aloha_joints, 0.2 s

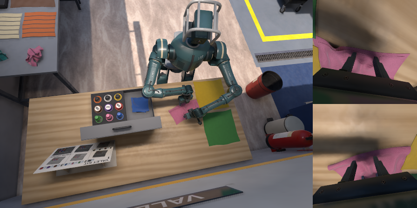R joints 81 19 -96 117 68 -84 80, 352 2 41, 16 6 -98, -35 94 0, 50. L joints 87 18 -105 84 99 -75 -97, 452 38 16, -16 -6 -98, 34 -94 0, 50. Torso joints 366. Base. Camera 769 -368 1287, -31 11 -94, 4 99 10
[1.524, 0.318, -1.825, 1.463, 1.734, -1.310, -1.685, 0.45, 1.417, 0.323, -1.684, 2.038, 1.194, -1.463, 1.392, 0.45, 0.366, 0.000, 0.000, 0.000]

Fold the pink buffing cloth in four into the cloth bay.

[1.530, 0.322, -1.812, 1.455, 1.751, -1.330, -1.698, 0.46, 1.417, 0.323, -1.683, 2.039, 1.194, -1.464, 1.392, 0.45, 0.366, 0.000, 0.000, 0.000]
